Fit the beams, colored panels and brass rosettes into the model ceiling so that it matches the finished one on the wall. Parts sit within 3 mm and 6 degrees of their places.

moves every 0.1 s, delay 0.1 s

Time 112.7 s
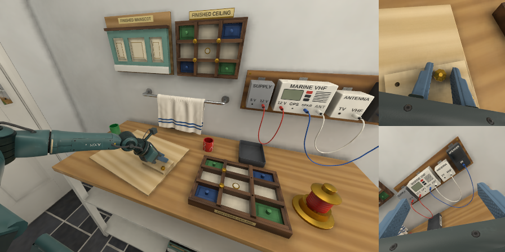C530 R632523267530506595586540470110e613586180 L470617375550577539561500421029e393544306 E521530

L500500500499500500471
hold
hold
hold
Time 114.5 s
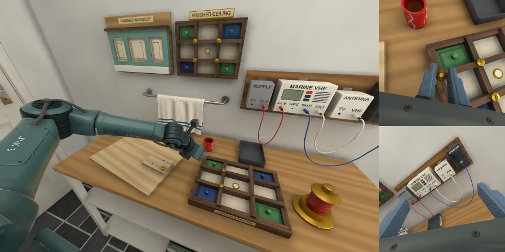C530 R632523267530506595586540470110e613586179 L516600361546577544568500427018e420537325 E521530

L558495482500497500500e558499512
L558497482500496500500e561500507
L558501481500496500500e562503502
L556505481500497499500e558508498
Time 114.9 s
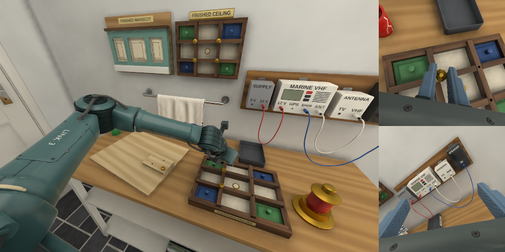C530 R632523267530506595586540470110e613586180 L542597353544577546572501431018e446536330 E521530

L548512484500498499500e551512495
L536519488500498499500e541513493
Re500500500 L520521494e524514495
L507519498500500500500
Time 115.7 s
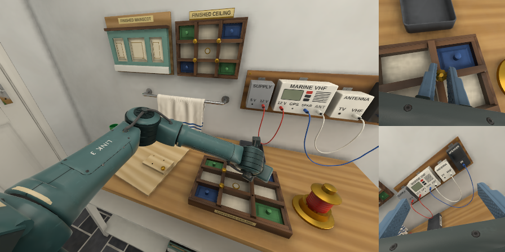C530 R632523267530506595586540470110e613586179 L565607346542577548575500434018e470544328 E521530

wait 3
L500502500
L500504500500499500500
L500505500
L500504500
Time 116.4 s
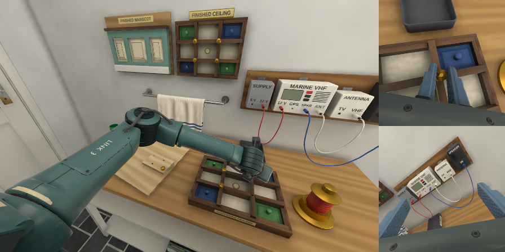C530 R632523267530506595586540470110e613586179 L564608346542577548576500434018e470544328 E521530

L500504500
L500504500
L500504500
L500504500
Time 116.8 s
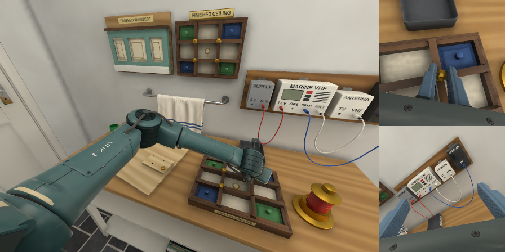C530 R632523267530506595586540470110e613586179 L564610346542577549576500435018e471545327 E521530

L500505500
L500505500
hold
hold
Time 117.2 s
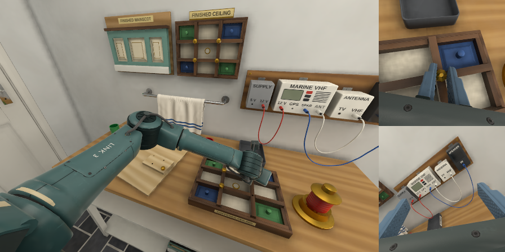C530 R632523267530506595586540470110e613586179 L564612346542577549576500435018e471547327 E521530

L500501500500500500511
hold
hold
hold
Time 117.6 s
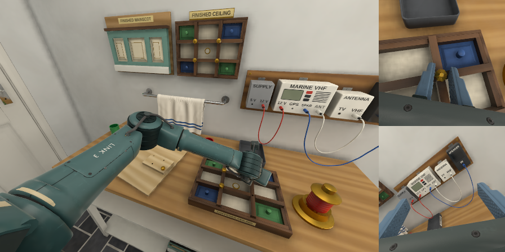C530 R632523267530506595586540470110e613586180 L564612346542577549576500435027e471547327 E521530

L500498500
L498488500
L493479501500501500500
L475478504500502500500
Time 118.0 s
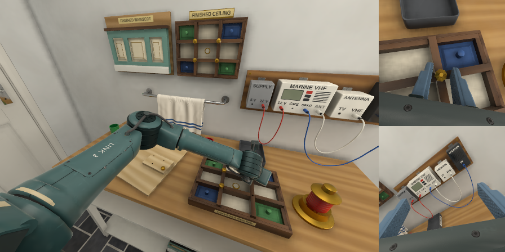C530 R632523267530506595586540470110e613586179 L564610346542577549576500435029e470546328 E521530

L457483508499502501500e454482508
L445487511499503501500e443485506
L441491511500504500500e439487501
L439494511500504500500
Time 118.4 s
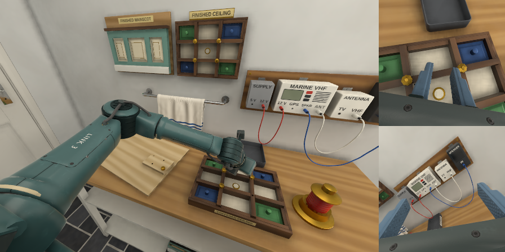C530 R632523267530506595586540470110e613586179 L548603349543577547573500432029e453540330 E521530

L439495511500504501500
L438496511499504501500
L438497511499504501500e437496478
L439498510500503501500e443496474
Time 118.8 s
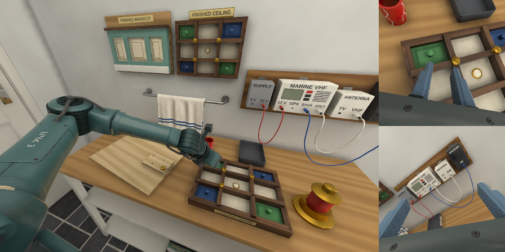C530 R632523267530506595586540470110e613585180 L522599353546578544569500428029e425537326 E521530

L439500510500503501500e445499469
L438502511499504501500e449502465
L440503511499504500500
L445505510500503500500
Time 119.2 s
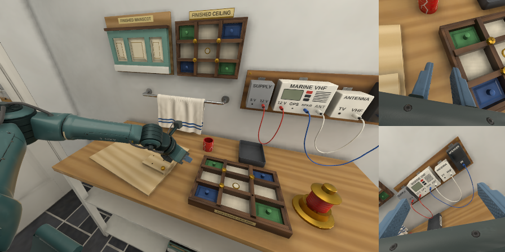C530 R632523267530506595586540470110e613586180 L495600358547578541565500424029e400536313 E521530

L451508509500503501500
L464511507
L478512504500502501500
L490508502
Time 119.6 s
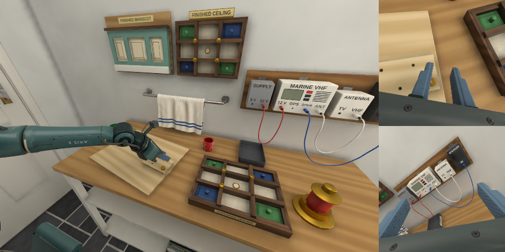C530 R632523267530506595586540470110e613585180 L474603361549578538562499422029e387541300 E521530

hold
hold
hold
L501509499
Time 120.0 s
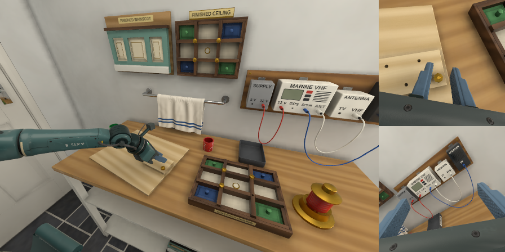C530 R632523267530506595586540470110e613585180 L472605362549579538561500421029e386541298 E521530

L501519499
L501522499
L500520500
L499518500e503500504
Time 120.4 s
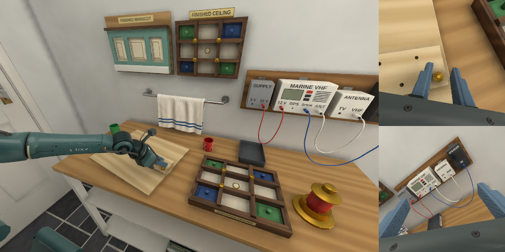C530 R632523267530506595586540470110e613585180 L472612361549579538561500421029e387542300 E521530

L500515500e504499505
L501508500
L500503500
hold
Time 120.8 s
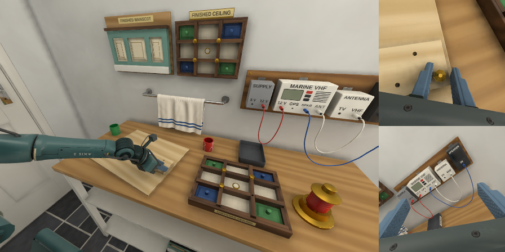C530 R632523267530506595586540470110e613586179 L472617361549579538561500421029e389543302 E521530

L499500500500500500471
hold
L500500500
hold
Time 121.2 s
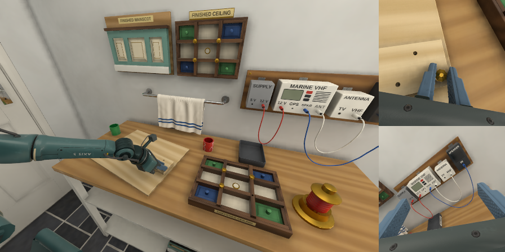C530 R632523267530506595586540470110e613586180 L472617361549579538561500421018e389543302 E521530

hold
hold
L503488499
L508476497
L526472489500499499500
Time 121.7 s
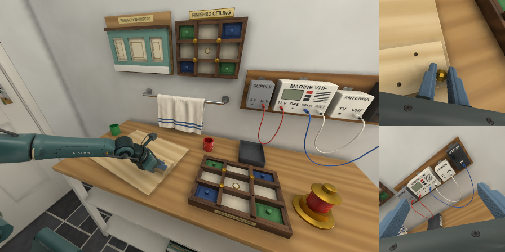C530 R632523267530506595586540470110e613586179 L472614361548579538561500421018e389543301 E521530

L543476483500497500500
L554480479500497500500e530489530
L558483477500496500500
L559485476500496500500
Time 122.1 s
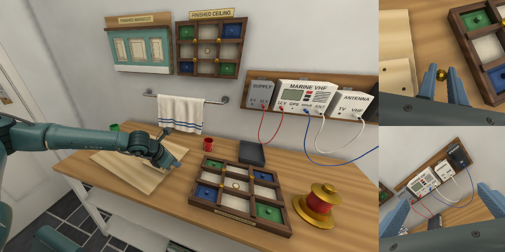C530 R632523267530506595586540470110e613586179 L491604354547579540564500423018e395539309 E521530

L560488476500496499500e552493534
L560489476499496499500e558493531
L560490476499496499500e564494526
L560493476500496500500e568495521
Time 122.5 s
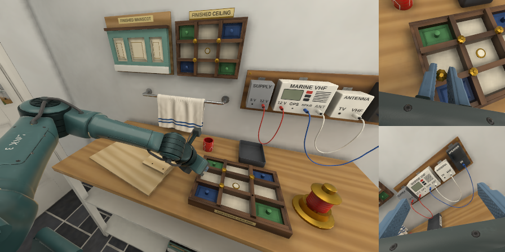C530 R632523267530506595586540470110e613586179 L517599343545579542569500427018e417536323 E521530

L560495475500496500500e569499515
L560498475500496499500e570503508
L558503475500496499500e569504501
L552511478500497500500
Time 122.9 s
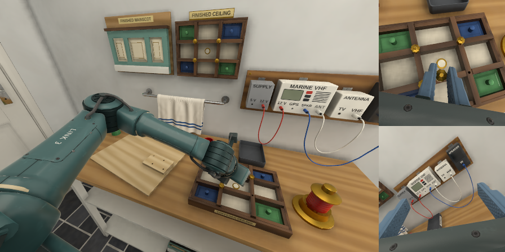C530 R632523267530506595586540470110e613586179 L543598333542579545573500432018e447535330 E521530

L542519483500498500500
L524522490
L508520497
L500512500
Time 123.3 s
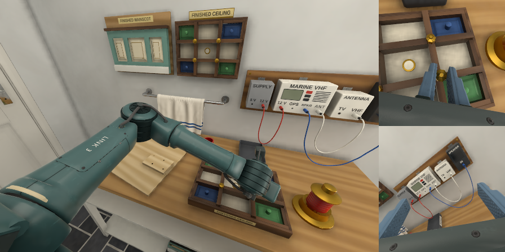C530 R632523267530506595586540470110e613586179 L558605327540579547575500434018e469541328 E521530

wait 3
L500500500
hold
L500501500500499500500
L500504500
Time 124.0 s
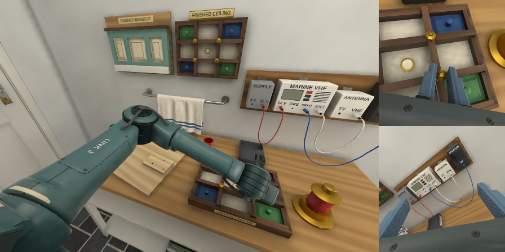C530 R632523267530506595586540470110e613586180 L558607327541579547575500434018e469543328 E521530

L500505499
L500504499
L499503500
L500504500
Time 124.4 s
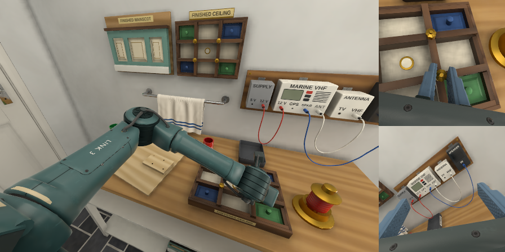C530 R632523267530506595586540470110e613586180 L558609327540579547576500435018e470544328 E521530

L500504500
L500504500
L500505500
L500505500
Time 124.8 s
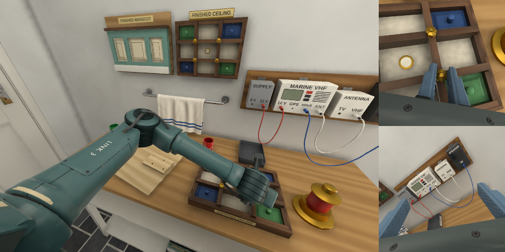C530 R632523267530506595586540470110e613586180 L558611327540579547576500434018e470545328 E521530

L500504500
hold
hold
L500501500500500500511
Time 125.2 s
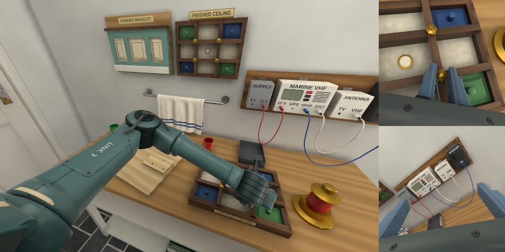C530 R632523267530506595586540470110e613586180 L558612327541578547576500434018e470546328 E521530

hold
hold
hold
L500498500
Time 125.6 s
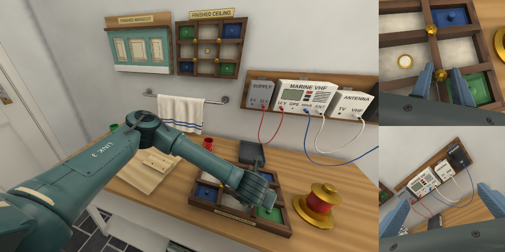C530 R632523267530506595586540470110e613586180 L558612327541578547576500434029e470546328 E521530

L500489500e500491501
L501478499e500483500
L505466493
L510458485500500500540
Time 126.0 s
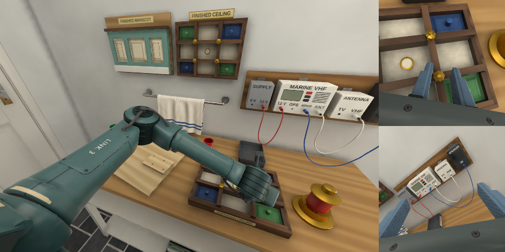C530 R632524267530506595586540470110e613586179 L558607327541578547576500435029e470544328 E521530

L515456476500500500540
L519457470500500500540
L521462468500500501537e528477485
L520468470e527480484
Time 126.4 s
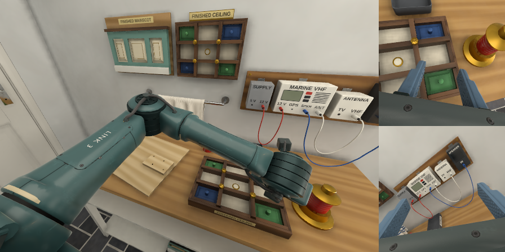C530 R632524267530506595586540470110e612586179 L566588316541578547576500434056e476534325 E521530

L516476476e520486487
L511484483
L506492491
hold
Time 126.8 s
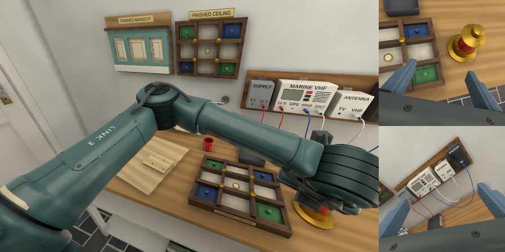C530 R632523267530506595586540470110e613586180 L572578307540579547576501434080e486527319 E521530

hold
L500500501
hold
hold
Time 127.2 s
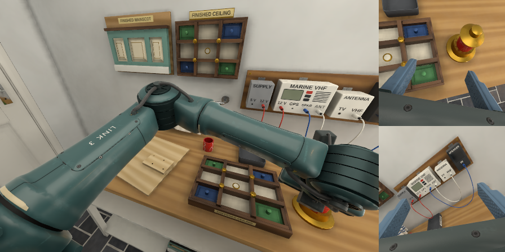C530 R632523267530506595586540470110e613586180 L572577306540579547576501435080e486526319 E521530

hold
hold
hold
hold
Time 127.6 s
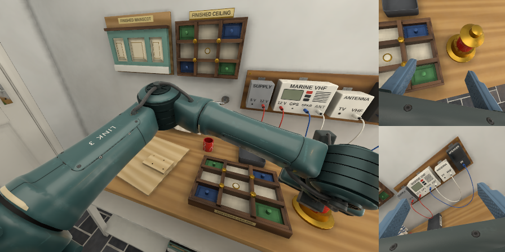C530 R632523267530506595586540470110e613586180 L572577307540579547576501435080e486526319 E521530

done
